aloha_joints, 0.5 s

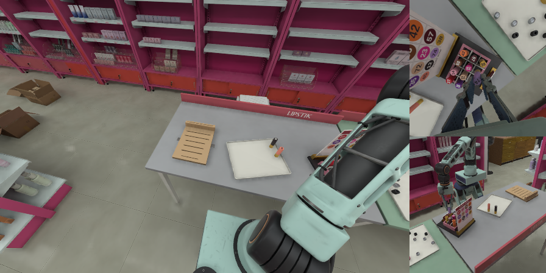R joints 31 46 -35 75 27 66 -39, 399 -466 152, 0 -1 -100, -49 -87 1, 19. Torso joints 360. Base. Camera -5 151 672, 62 14 -77, 22 -98 0
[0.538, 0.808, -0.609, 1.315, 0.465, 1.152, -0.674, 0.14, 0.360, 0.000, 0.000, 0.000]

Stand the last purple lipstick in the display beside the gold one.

[0.549, 0.854, -0.583, 1.347, 0.485, 1.076, -0.688, 0.00, 0.360, 0.000, 0.000, 0.000]
